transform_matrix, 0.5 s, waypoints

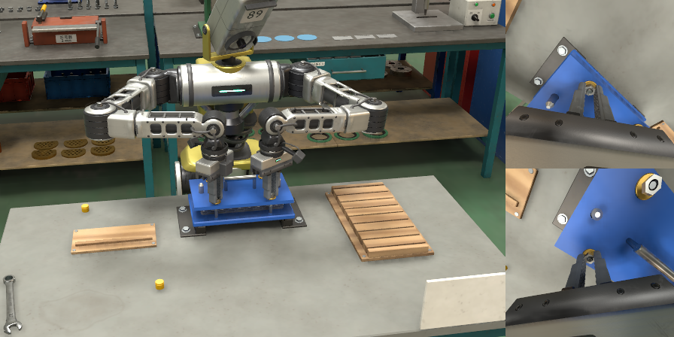R 378 -81 108, 0 0 -100, -76 65 0, 16. L 376 69 108, 0 0 -100, 53 -85 0, 16. Base. Camera 1961 -243 1002, -88 14 -45, 16 99 1
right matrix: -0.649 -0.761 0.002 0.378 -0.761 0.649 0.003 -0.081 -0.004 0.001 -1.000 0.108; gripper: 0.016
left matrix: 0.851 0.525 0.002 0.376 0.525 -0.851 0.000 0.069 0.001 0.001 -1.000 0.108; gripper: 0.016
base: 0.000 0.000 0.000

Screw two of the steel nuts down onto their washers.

right matrix: -0.940 -0.342 0.004 0.376 -0.342 0.940 0.001 -0.080 -0.004 0.000 -1.000 0.108; gripper: 0.000
left matrix: 0.999 0.039 0.001 0.376 0.039 -0.999 -0.001 0.069 0.001 0.001 -1.000 0.108; gripper: 0.000
